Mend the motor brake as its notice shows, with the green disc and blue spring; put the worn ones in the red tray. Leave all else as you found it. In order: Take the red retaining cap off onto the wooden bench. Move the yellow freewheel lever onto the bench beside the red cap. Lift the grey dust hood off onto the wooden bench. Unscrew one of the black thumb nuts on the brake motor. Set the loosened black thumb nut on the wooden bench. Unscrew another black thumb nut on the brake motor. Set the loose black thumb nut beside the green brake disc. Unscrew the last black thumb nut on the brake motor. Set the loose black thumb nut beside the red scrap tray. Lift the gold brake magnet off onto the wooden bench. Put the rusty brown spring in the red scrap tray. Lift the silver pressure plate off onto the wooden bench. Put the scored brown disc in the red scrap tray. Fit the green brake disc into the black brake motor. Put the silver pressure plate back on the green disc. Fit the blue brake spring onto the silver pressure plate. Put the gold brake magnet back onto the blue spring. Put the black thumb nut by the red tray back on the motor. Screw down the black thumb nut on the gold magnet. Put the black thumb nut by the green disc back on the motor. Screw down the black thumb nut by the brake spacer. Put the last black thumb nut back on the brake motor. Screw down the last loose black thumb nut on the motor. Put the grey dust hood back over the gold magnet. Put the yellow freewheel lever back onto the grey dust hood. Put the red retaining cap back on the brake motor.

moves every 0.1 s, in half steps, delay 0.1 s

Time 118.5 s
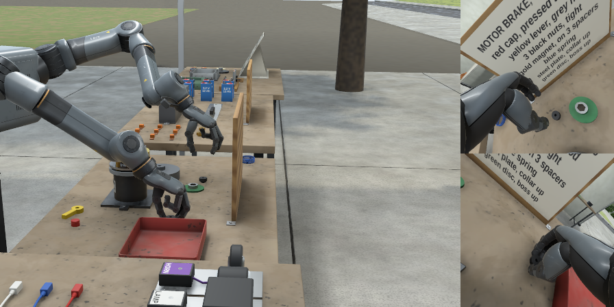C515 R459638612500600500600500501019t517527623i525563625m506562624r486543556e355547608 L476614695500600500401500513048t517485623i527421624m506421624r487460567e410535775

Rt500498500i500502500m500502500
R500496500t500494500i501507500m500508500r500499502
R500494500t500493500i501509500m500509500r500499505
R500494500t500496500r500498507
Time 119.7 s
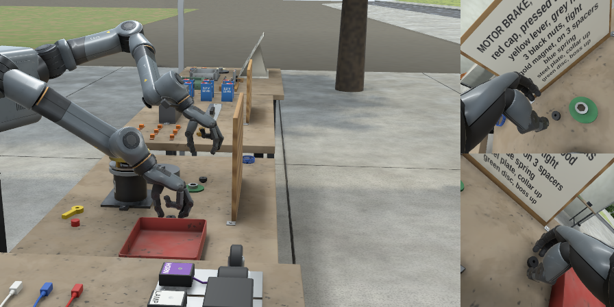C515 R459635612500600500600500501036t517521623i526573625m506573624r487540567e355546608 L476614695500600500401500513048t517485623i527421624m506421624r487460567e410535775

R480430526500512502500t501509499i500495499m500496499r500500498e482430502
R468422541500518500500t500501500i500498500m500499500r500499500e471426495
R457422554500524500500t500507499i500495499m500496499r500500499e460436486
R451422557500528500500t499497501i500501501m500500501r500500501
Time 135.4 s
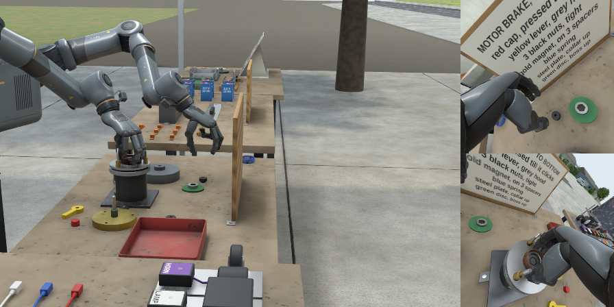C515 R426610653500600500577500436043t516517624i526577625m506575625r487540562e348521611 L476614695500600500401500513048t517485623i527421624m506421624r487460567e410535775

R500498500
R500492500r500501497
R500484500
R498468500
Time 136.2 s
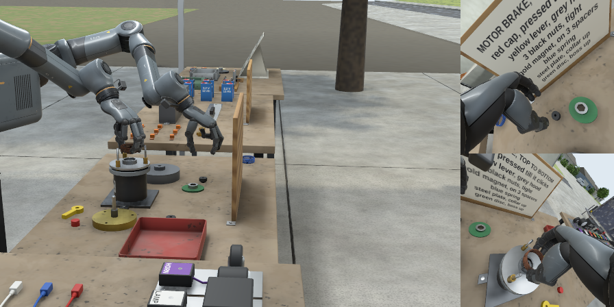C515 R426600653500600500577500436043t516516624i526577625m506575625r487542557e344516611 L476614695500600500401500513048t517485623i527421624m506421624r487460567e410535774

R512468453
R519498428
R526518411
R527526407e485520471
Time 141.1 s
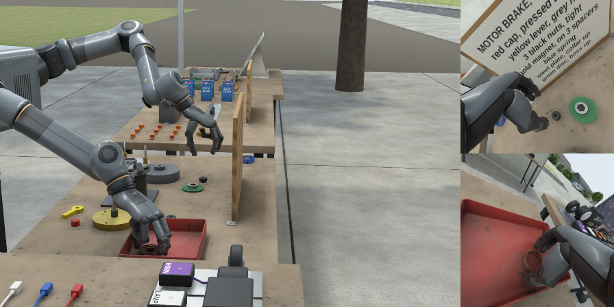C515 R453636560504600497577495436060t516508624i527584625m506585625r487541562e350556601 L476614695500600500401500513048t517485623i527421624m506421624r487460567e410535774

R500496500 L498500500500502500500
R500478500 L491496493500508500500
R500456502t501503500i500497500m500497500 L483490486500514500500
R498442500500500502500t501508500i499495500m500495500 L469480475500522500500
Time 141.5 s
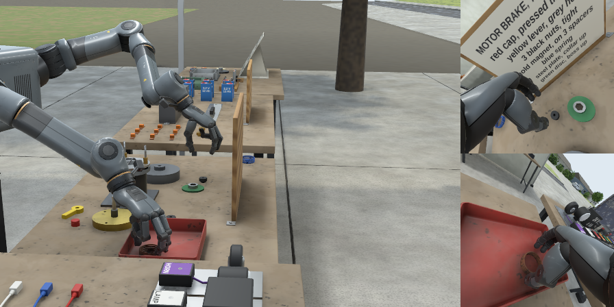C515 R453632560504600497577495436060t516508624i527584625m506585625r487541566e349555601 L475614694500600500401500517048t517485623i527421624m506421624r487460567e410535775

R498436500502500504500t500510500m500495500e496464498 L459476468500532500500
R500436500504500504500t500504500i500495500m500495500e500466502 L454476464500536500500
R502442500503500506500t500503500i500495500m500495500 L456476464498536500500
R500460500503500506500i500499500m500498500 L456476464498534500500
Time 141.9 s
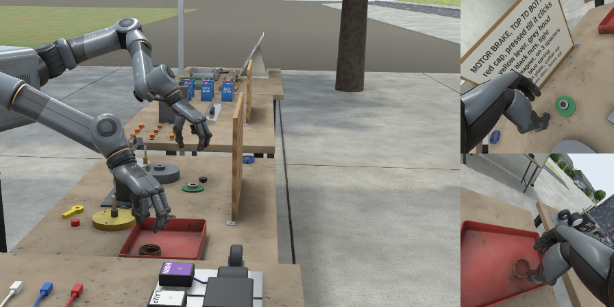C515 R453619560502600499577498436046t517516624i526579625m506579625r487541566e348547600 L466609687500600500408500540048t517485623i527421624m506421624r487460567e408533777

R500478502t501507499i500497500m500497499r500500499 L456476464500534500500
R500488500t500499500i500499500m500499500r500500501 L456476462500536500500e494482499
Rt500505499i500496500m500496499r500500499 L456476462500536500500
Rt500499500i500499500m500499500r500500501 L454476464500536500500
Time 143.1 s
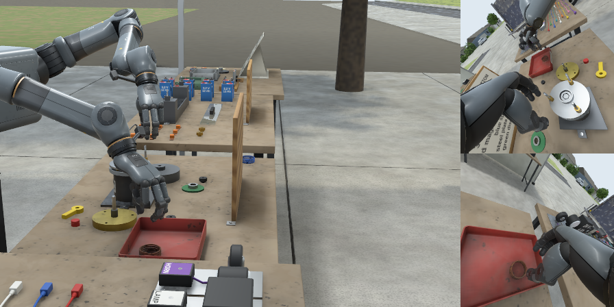C515 R453614560500600499577500436039t517519623i526575625m506575624r487541567e348545600 L437593663501600500467500594048t517485623i527421624m506421624r487460567e407525772

L456478464500534500500
L461488468500532500500
L467500473500526502500
L481512486500516502500
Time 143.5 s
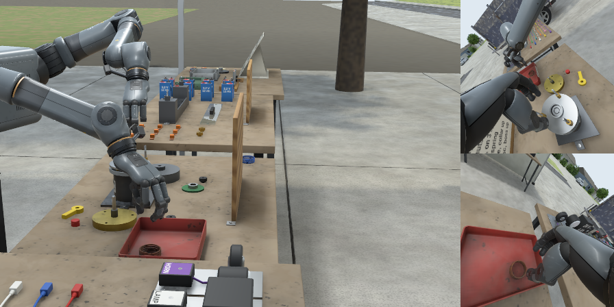C515 R453614560500600500577500436039t517519623i526575625m506575624r487541567e348545600 L427589656500600500491500600048t517485623i527421624m506421624r487460567e408525767

L493518495
L498514500
hold
hold
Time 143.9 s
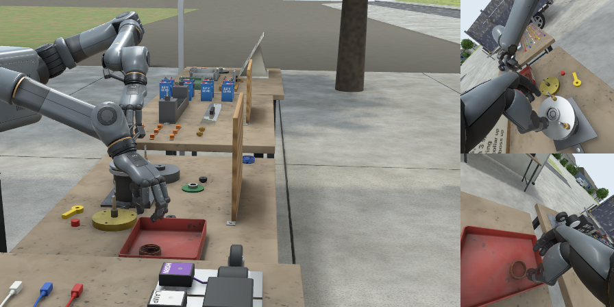C515 R453614560500600500577500436039t517519623i526575625m506575624r487541567e348545600 L426592654500600500496500600048t517485623i527421624m506421624r487460567e410527765

hold
L502508498498500500500
L502520498e502500498
L502536500
L500548500
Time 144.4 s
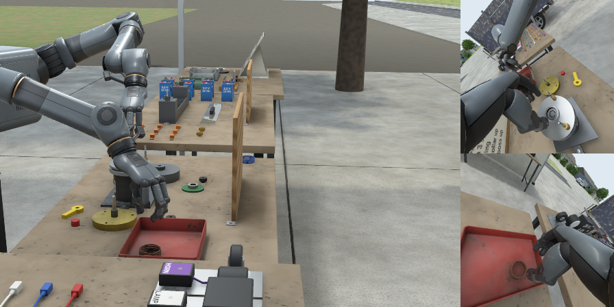C515 R453614560500600500577500436039t517519623i526575625m506575624r487541567e348545600 L426594654500600499496501600048t517485623i527421624m506421624r487460567e410527765

L500554498
L500552500
L500540500498498498500
L500528500
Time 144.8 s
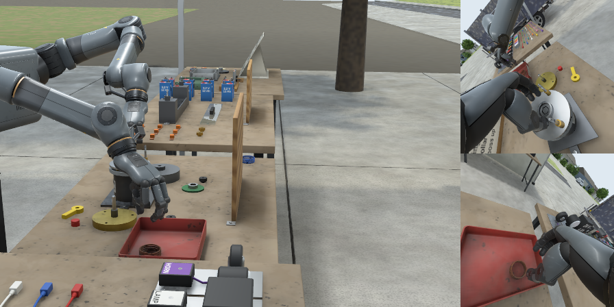C515 R453614560500600500577500436039t517519623i526575625m506575624r487541567e348545600 L426606654500600499496501600048t517485623i527421624m506421624r487460567e412531763

L500520500500500500500e501502494
L500514500
L500506500
hold
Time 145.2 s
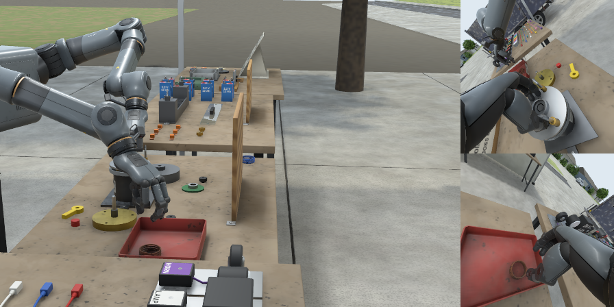C515 R453614560500600500577500436039t517519623i526575625m506575624r487541567e348545600 L426610654500600499496501600049t517486623i527421624m506421624r487460567e412532762

L500506502t500496500i500503500m500502500
Lt500494500i500505500m500505500
hold
Li500504500m500504500
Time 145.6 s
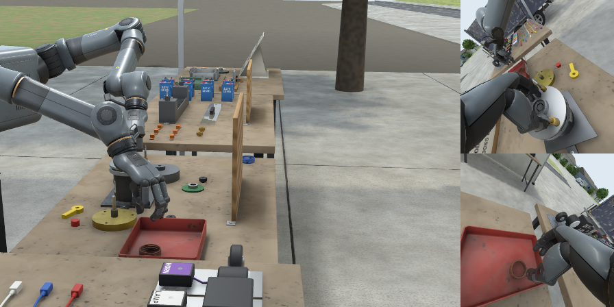C515 R452614560500600499577500436039t517519623i526575625m506575624r487541567e348545600 L426610654500600499496501600044t516485623i526424624m506424624r487460567e412532762

Li500504500m500504500
Lt501495500i500504500m500504500
Li500499500m500504500
Lm500499500
Lt501495500
Lt500495500
Lt500495500
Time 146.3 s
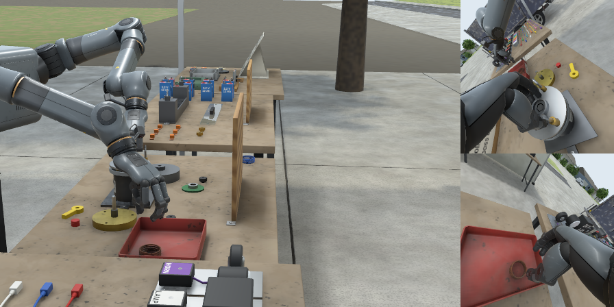C515 R452614560500600499577500436039t517519623i526575625m506575624r487541567e348545600 L426610654500600499496501600040t517482623i526425624m506426625r487460567e412532762

Lt500495500
Lt500494500
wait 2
Lt501494500
Lt501498500
Lt501490498i500504500m500505499r500500499
Lt502480495i499509498m500509497r500500497
Lt503474493i499512498m500512497
Lr500500497
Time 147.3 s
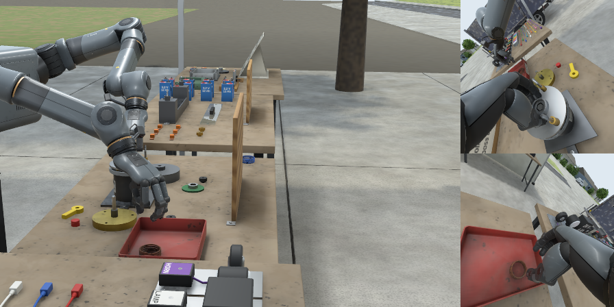C515 R452614560500600499577500436039t517519623i526575625m506575624r487541567e348545600 L426610654500600499496501600033t516477623i526427624m506428624r487460565e412532762

Lt503475493i499511498m500511497r500500497
Lr500500497
Lr500500497
Li499511498r500500497
hold
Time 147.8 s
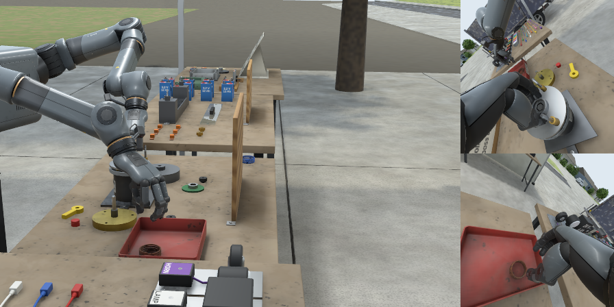C515 R452614560500600499577500436039t517519623i526575625m506575624r487541567e348545600 L426610654500600499496501600032t516477623i526427624m506428624r487460561e412532762

L500498500r500499497
L500488500
L500466498
L500442500i499512497r500499499
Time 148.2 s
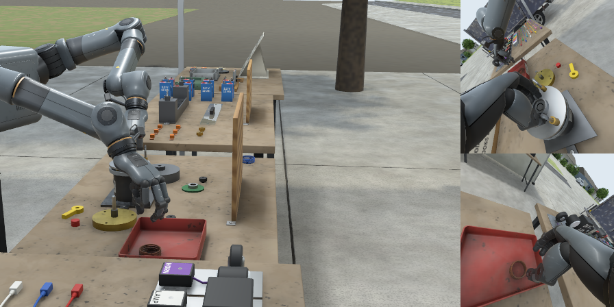C515 R453614560500600500577500436039t517519623i526575625m506575624r487541567e348545600 L426610654500600499496501600032t516477623i526427625m506428624r487459558e412531762

L498422500
L502416500e487472509
L524434498e492482501
L548456493e503500490
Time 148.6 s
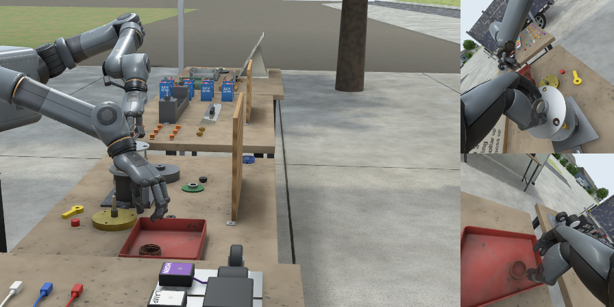C515 R453614560500600500577500436039t517519623i526575625m506575624r487541567e348545600 L426595654500600499496501600032t516477623i526427624m506428624r487458557e410527765

L573484491e512516475
L591502489e517528464
L597512489e518536458
L593520489e518536452
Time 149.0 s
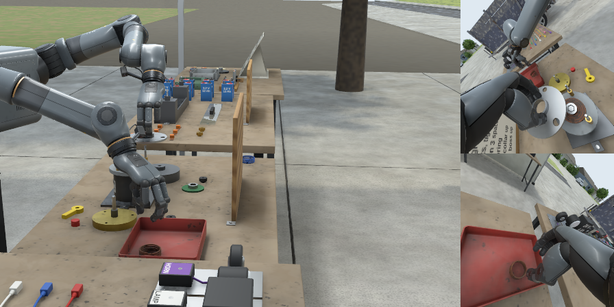C515 R453614560500600499577500436039t517519623i526575625m506575624r487541567e348545600 L439590652500600499496501600032t516477623i526427624m506428624r487458557e412530760

L575544491
L560568492
L552584495502500498500
L550586495
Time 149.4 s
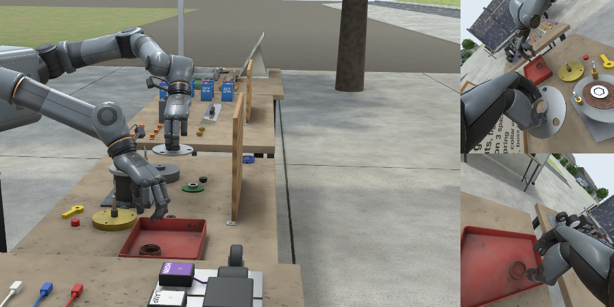C515 R453614560500600499577500436039t517519623i526575625m506575624r487541567e348545600 L459600649499600499496501600032t516477623i526427624m506428624r487458557e415540750

L548586493
L546584494e497558450
L538576494e493550450
L528566497e492548455
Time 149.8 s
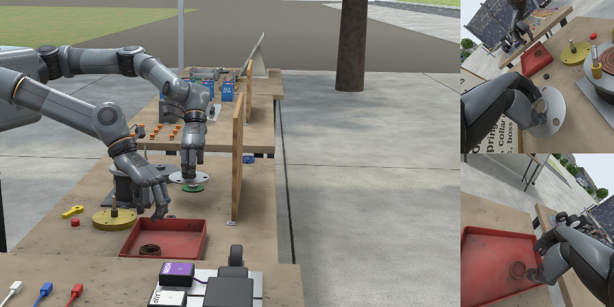C515 R453614560500600499577500436039t517519623i526575625m506575624r487541567e348545600 L470620648500600500496500600032t516477623i526427624m506428624r487458557e416554740

L514548499e493534471
L504530500
L500510500
L500498500500498500500
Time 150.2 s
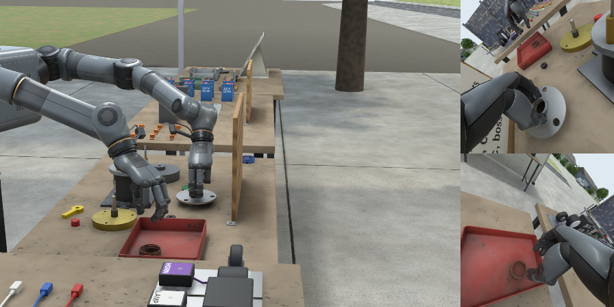C515 R453615560500600500577500436039t517519623i526575625m506575624r487541567e348545600 L473632647500600500496500600032t516477623i526427624m506428624r487458557e414562733

hold
hold
hold
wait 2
L498494502
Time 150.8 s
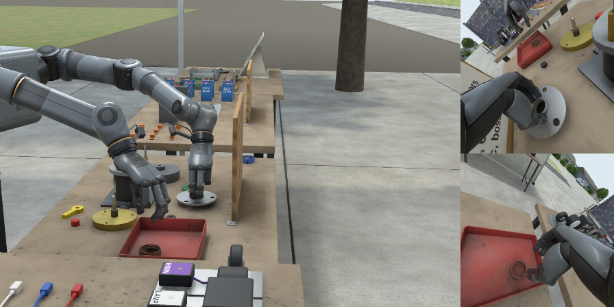C515 R453614560500600500577500436039t517519623i526575625m506575624r487541567e348545600 L474632647500600500495500600032t516477623i526427624m506428624r487458557e414562732

hold
hold
hold
L500504500
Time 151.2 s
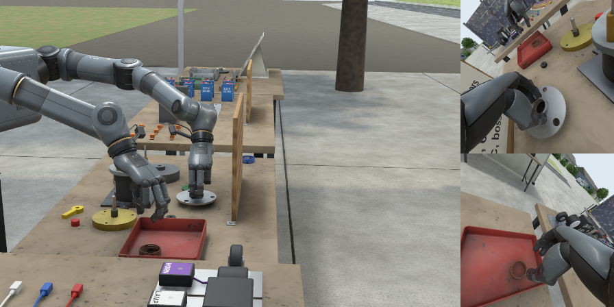C515 R453614560500600500577500436039t517519623i526575625m506575624r487541567e348545600 L474632648500600500495500600032t516477623i526427624m506428624r487458557e414562733

L500510500
L498514500
L498514500
L500512500
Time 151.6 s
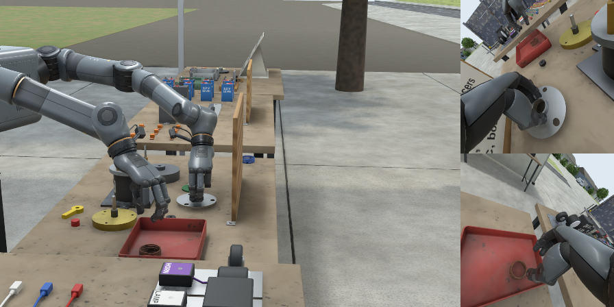C515 R453614560500600500577500436039t517519623i526575625m506575624r487541567e348545600 L474635648500600500495500600032t516477623i526427624m506428624r487458557e414563732

L500506500
L500504500
hold
hold
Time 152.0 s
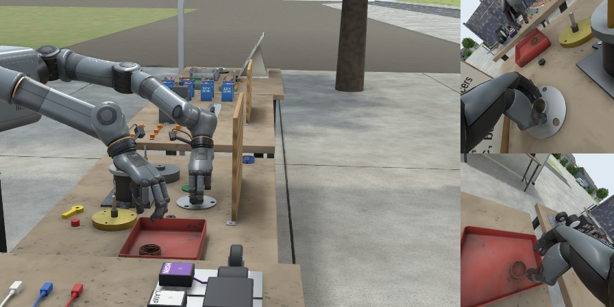C515 R452614560500600500577500436039t517519623i526575625m506575624r487541567e348545600 L474636647500600499495501600032t516477623i526427624m506428624r487458557e414565731

L500502500t501482495i499509498m500509497r500499500
L500498500t500494499i500503500m500503499r500499500
Lt500501500i500499500m500499500r500501500
Lt500501500m500499500r500501500
L500496500t500501500i500498500m500498500
L498494500t500502500i500498500m500498500
L500494500t501507500i501494500m500494500r500500502
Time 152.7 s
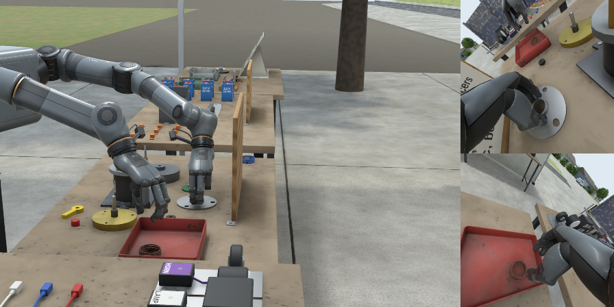C515 R453614560500600500577500436039t517519623i526575625m506575624r487541567e348545600 L474636647500600500495500600037t516479624i526426625m506426625r487458557e414565731

L500494500t501509500i501493500m500493500r500501505
Lt501506500i500496500m500495500r500502506
Lr500501506
Lr500500505
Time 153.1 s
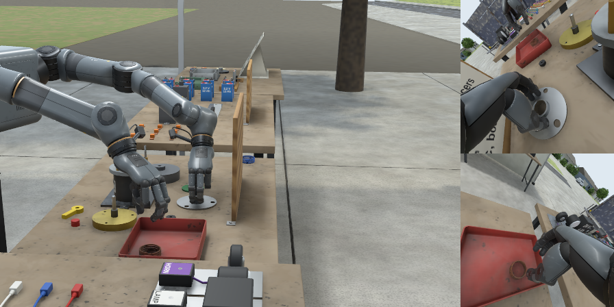C515 R453614560500600500577500436039t517519623i526575625m506575624r487541567e348545600 L474635647500600500495500600051t517487624i527419625m506419625r487459561e414564731

hold
L500498500r500500502
R497496510 L500486500
R493492527 L498472502t500497500i500503500m500503500r500500501
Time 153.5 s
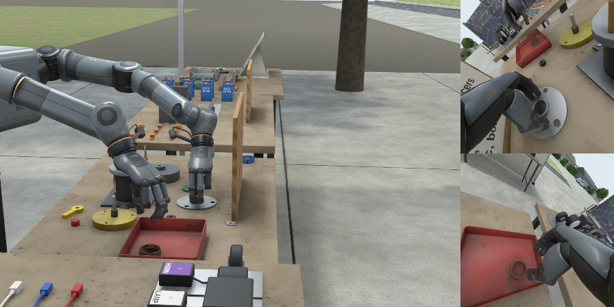C515 R453614560500600500577500436039t517519623i526575625m506575624r487541567e348545600 L474635647500600500495500600051t517487624i527419625m506419625r487459566e414564731

R485484550 L493456513t500495500i500505500m500505500
R479478572 L484446526t500495500m500505500e515454555
R474474587e471444493 L474444547i500501500m500501500e510444579
R473472595e474446499 L464450564t501489499i500505500m500505499r500500498e507444596
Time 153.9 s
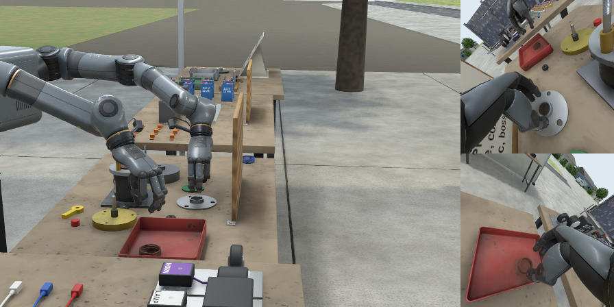C515 R450611570500600499577499436039t517519623i526575625m506575624r487541567e343538598 L472626650500600500495500600043t517483624i526423625m506423625r487459567e416557739

R473470599e476454500 L462456564t500499500i500501500m500501500r500501500
R471472599502498502500e478462502 L467464555t500491499i500506500m500506499r500500499
R471472597e482464506 L477474536t499504500i500499500m500499500r500500501
R473474597e489468509 L486484521
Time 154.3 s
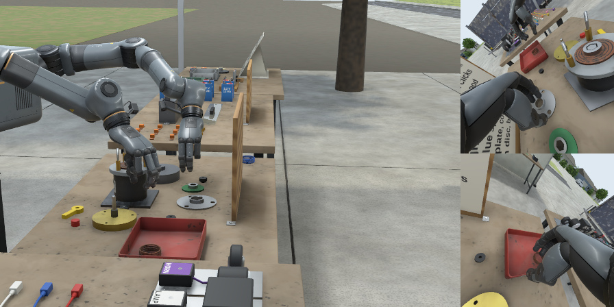C515 R444605591500600499577499437039t517519623i526575625m506575624r487541567e337527598 L465616663500600499495501600035t517478623i526426625m506426624r487460566e416546758

R473474597e493470511 Lm500497501
R473474597e497472514
R473472597e500472518
R471472597e502472520 L498500500
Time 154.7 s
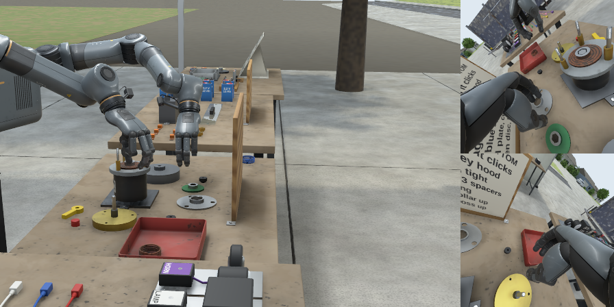C515 R437599613500600499577499437039t517519623i526575625m506575624r487541567e335520600 L463614666500600500495500600039t516481623i526425625m506425625r487460566e415544762

R471472597e506474524
R471474597e511474527
R473472599e513474531
R473474595e513476533
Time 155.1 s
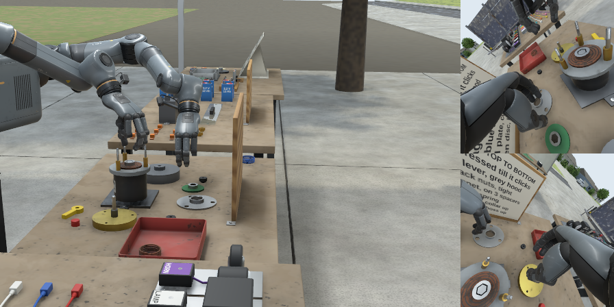C515 R431593634500600499577500437039t517519623i526575625m506575624r487541567e337514605 L463614666500600500495500600039t516481623i526425625m506425625r487460566e415544762

R478488581e515482531
R484500562
R489514535
R497520510502500500500
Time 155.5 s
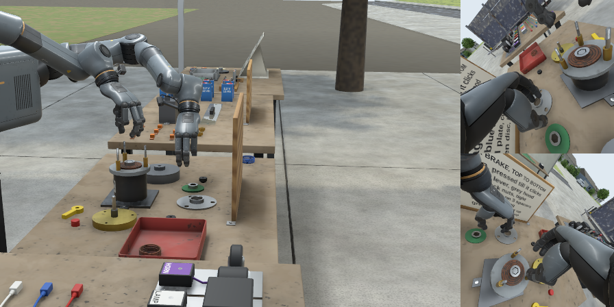C515 R426590652500600499577500437039t517519623i526575625m506575624r487541567e340510612 L463614666500600500495500600039t516481623i526425625m506425625r487460566e415544762

R500514500
hold
hold
hold
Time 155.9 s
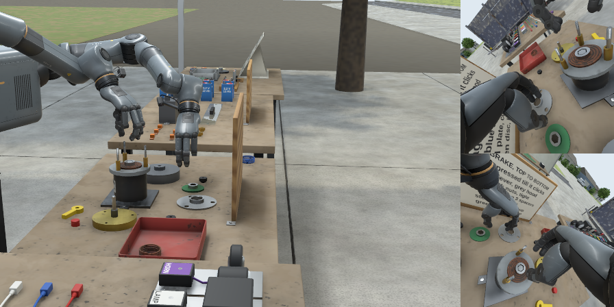C515 R426593654500600500577500437039t517519623i526575625m506575624r487541567e341511612 L463614666500600500495500600039t516481623i526425625m506425625r487460566e415544762

R500510500
R500522500
R500536500
R500548500e517516504
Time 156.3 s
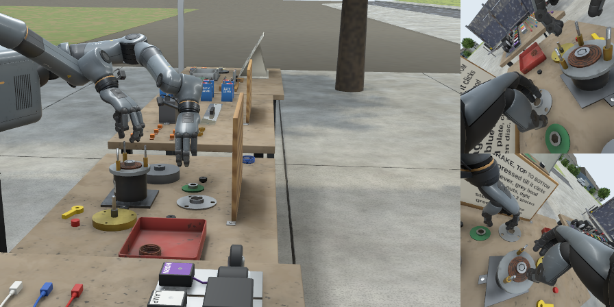C515 R426595654500600500577500437039t517519623i526575625m506575624r487541567e342512612 L463614666500600500495500600039t516481623i526425625m506425625r487460566e415544762

R500554500e519518506
R500552500
R500546500
R500536500
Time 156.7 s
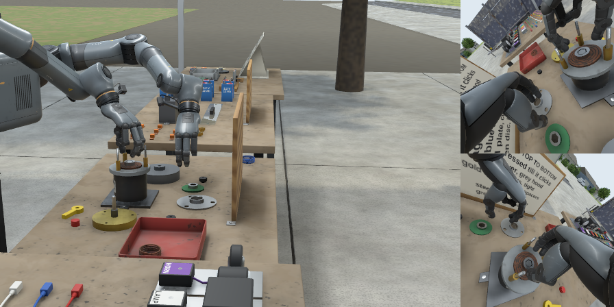C515 R426606654500600500577500437039t517519623i526575625m506575624r487541567e346517613 L463614666500600500495500600039t516481623i526425625m506425625r487460566e415545762

R500524498
R500514500
R500506500
hold
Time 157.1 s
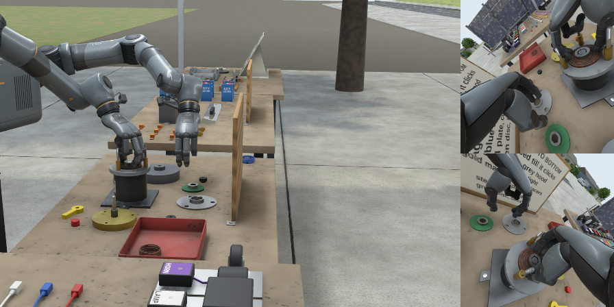C515 R426612654500600500577500437039t517519623i526575625m506575624r487541567e348520613 L463614666500600500495500600039t516481623i526425625m506425625r487460566e415545762

hold
Rt500502500i500498500m500498500
Rt500504500i500495500m500496500
hold
Ri500495500m500496500
Rt500504500i500495500m500496500 L502500500
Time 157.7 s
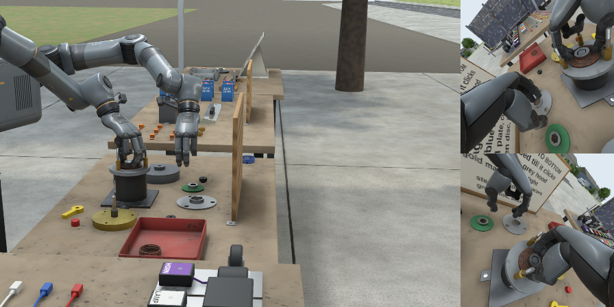C515 R426612654500600500577500437035t517520623i526571625m506572624r487541567e348520613 L463614666500600500495500600039t516481623i526425625m506425625r487460566e415545762

Ri500495500m500496500
Rt500504500i500495500m500496500
Rt500505500i500495500m500496500
Rt500505500i500500499m500496500
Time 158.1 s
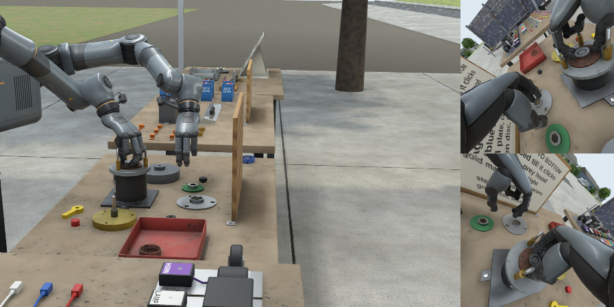C515 R426612654500600501577500437029t517522623i525567625m506567624r487541567e348520613 L463614666500600500495500600039t516481623i526425625m506425625r487460566e415545762

Rt500505500i500501500m500496500
Rt500505500m500500501
Rt500505500m500501500
Rt500506500
Rt500503500
Rt501507498i500495499m500495498r500500499
